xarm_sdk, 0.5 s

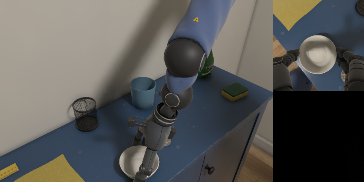R 692 -326 839, 33 2 -94, 3 -100 -1, 109, tips 0 -70 177, 15 63 178, -15 60 178. Camera 661 157 1443, 7 -81 -59, -100 -8 0
arm.set_servo_cartesian([691.6, -326.3, 838.7, -179.5, -19.6, 1.4])
arm.set_gripper_position(606)
arm.move_thumb(0.0, -69.9, 176.8)
arm.move_index(15.2, 62.6, 178.0)
arm.move_middle(-15.2, 60.0, 178.1)

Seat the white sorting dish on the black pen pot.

arm.set_servo_cartesian([713.9, -344.3, 909.6, -179.6, -19.7, -3.7])
arm.set_gripper_position(524)
arm.move_thumb(0.0, -60.7, 177.3)
arm.move_index(15.2, 54.2, 178.4)
arm.move_middle(-15.2, 54.3, 178.1)
